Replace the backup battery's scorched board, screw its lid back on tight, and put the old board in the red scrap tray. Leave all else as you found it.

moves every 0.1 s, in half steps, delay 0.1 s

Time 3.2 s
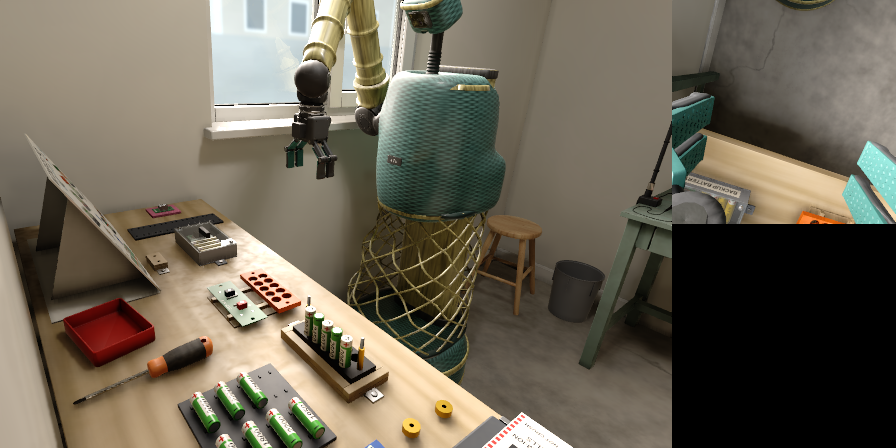C522 R489572520501600501568500426112e511438611

hold
R500496500
R500490500e500490500
R500480500e501478498
R500470500e499468497
R500462500e498462499
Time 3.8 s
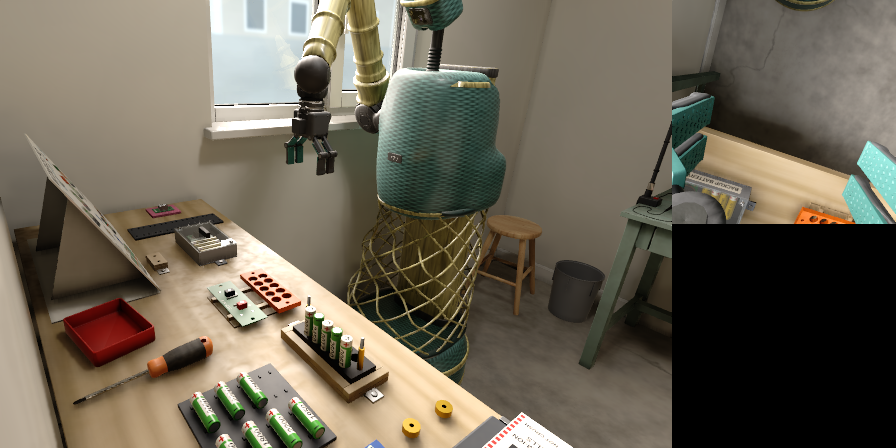C522 R489568520501600501568500426112e511436611

R500454500e501458503
R500450500e502456505
R502452501e503456504
R502456501e500458500
R500456500e500458500
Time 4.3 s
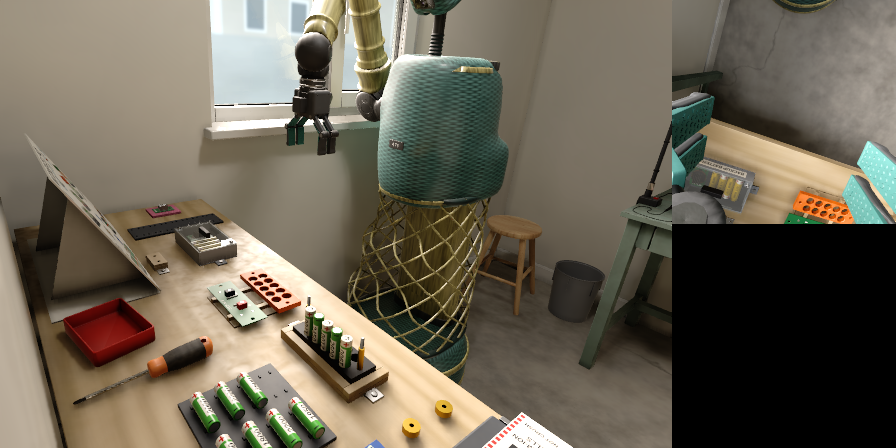C522 R489555520501600500568500426112e512424611

R500460500e498460499
R500460500e500460500
R500462500e501460498
R500460500e500460500
R500460500e498460499
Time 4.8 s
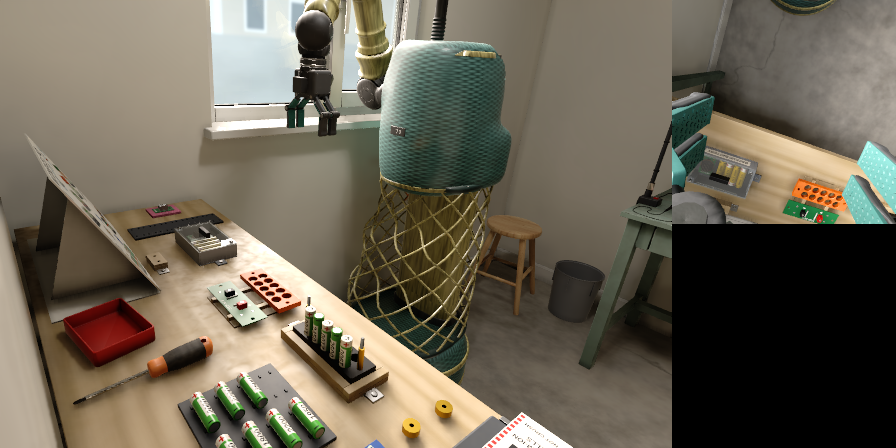C522 R489544520501600501568500426112e512413611

R500458500e500460500
R500458500e500460500
R503458499e500460500
R501458498e500460500
R500460500e500460500
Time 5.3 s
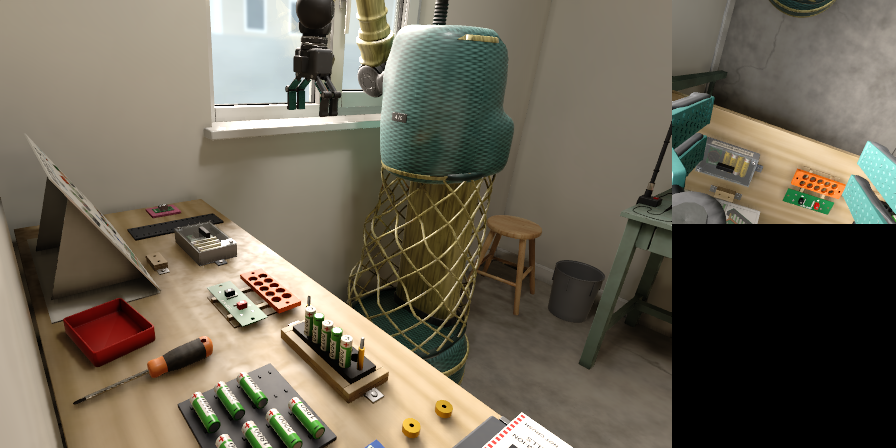C522 R489532519501600501568500426112e512402612

R500462500e498460499
R500462500e499460497
R500460500e501460498
R502460501e500460500
R502460501e500460500
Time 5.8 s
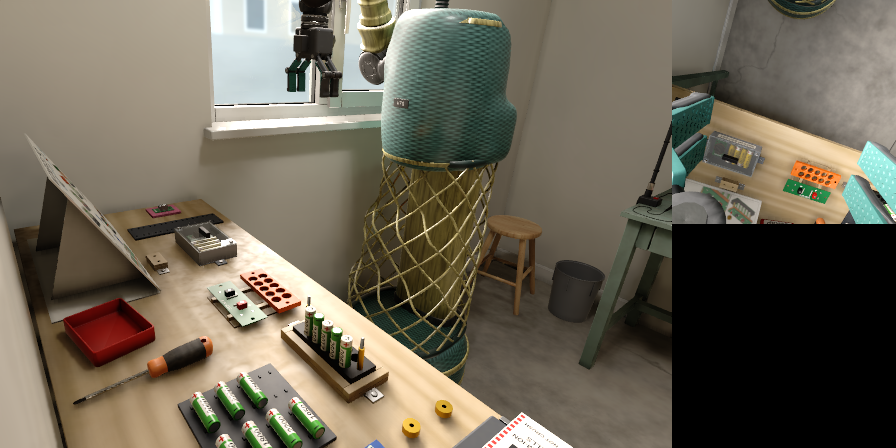C522 R489522519501600501568500426112e512391611

R500466500e499462497
R500474500e497466494
R500486500e498478495
hold
hold
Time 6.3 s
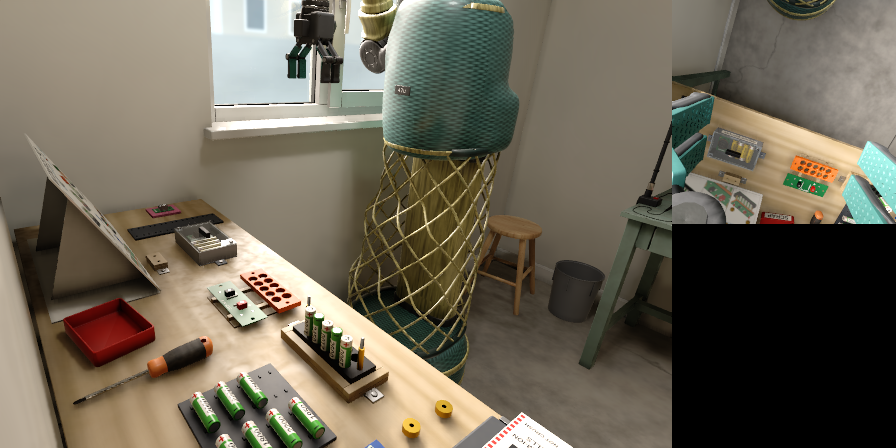C522 R489515520501600501568500426112e511381610

hold
hold
hold
B500500501
B500500506
B500500515
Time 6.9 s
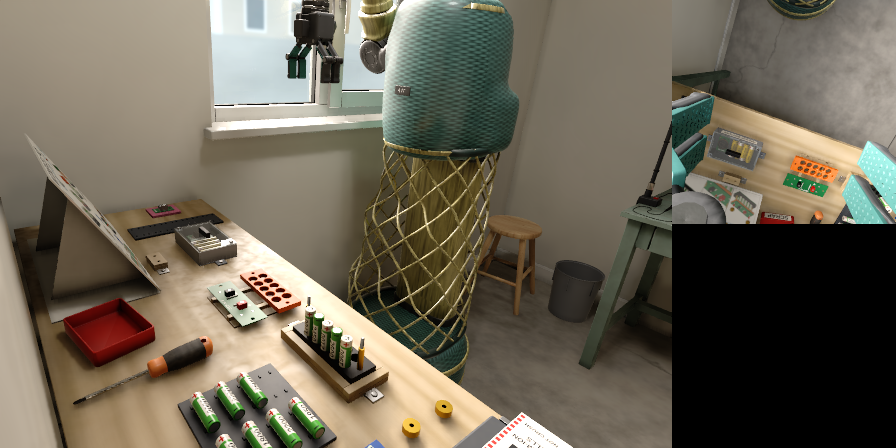C522 R489515519501600501568500426112e511381610

B500500524
R504500497 B500500533
B500500542
B500500550
R501498498 B500500556
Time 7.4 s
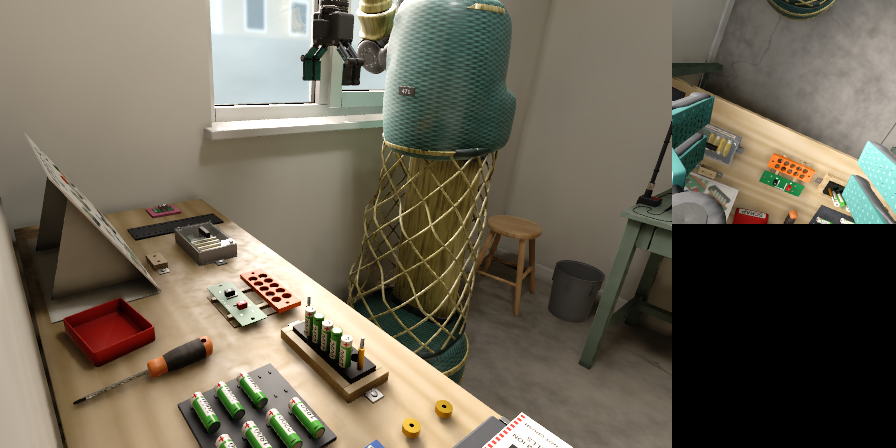C522 R502515509501600501575500434112e515381602

B500500563
R503500499 B500500568
R503500499 B500500573
B500500576
B500500578
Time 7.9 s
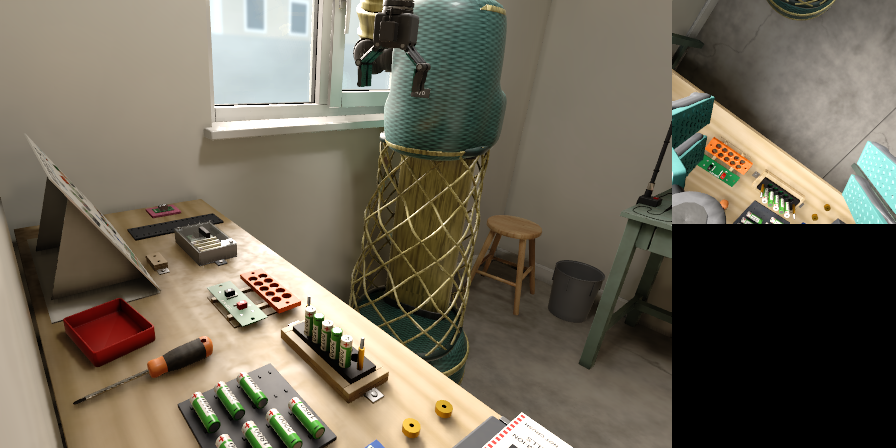C522 R537515491501600501589500454112e526381583

R502498501 B500500580
B500500580
B500500579
B500500577
B500500573
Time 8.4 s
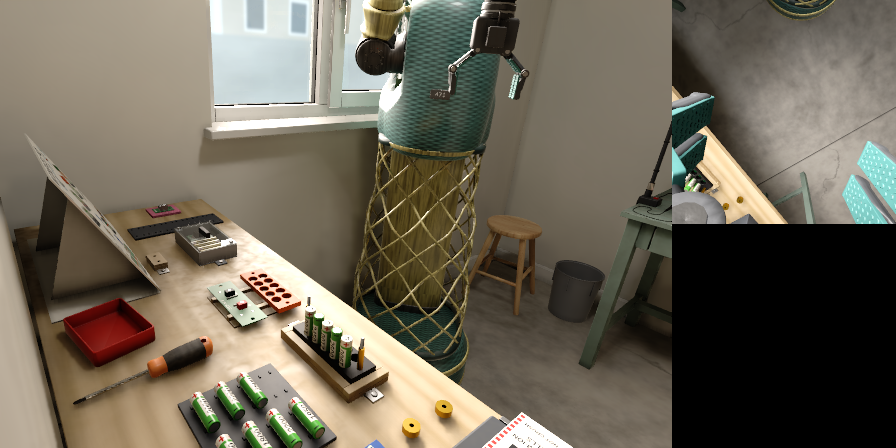C522 R584515480500600501599500483112e546381566

B500500569
B500500564
B500500559
B500500551
R498500499 B500500544
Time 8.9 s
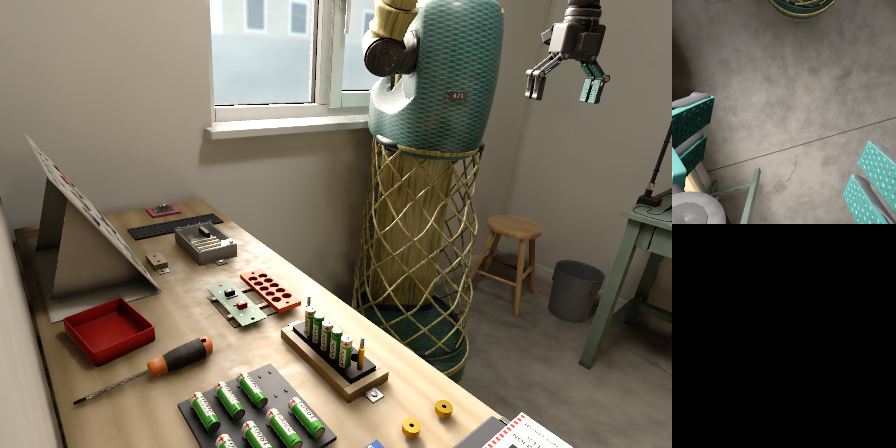C522 R625515483500600501600500509112e566381556

B500500536
R497500501 B500500527
B500500517
R496498500 B500500508
B502500502
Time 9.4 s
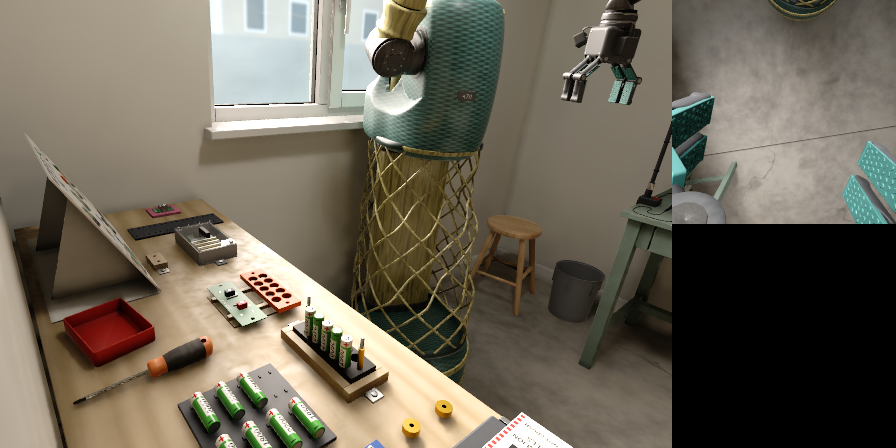C522 R644515488500600501598500521112e577381553

B508500500
B515500499
B522500499
B529500500
B536500500
